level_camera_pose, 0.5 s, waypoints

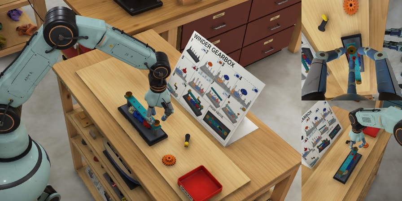R 43 1086 1042, -1 100 0, -99 -1 11, 36, tips 0 -26 147, 22 13 146, -22 13 147. Base. Camera 1222, 1 69 72, 100 -2 0
R511772510499600500401499511036t500500500i500500500m500500500 B500500500

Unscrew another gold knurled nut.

R511772511500600500401499511142t500445500i549528500m451528500
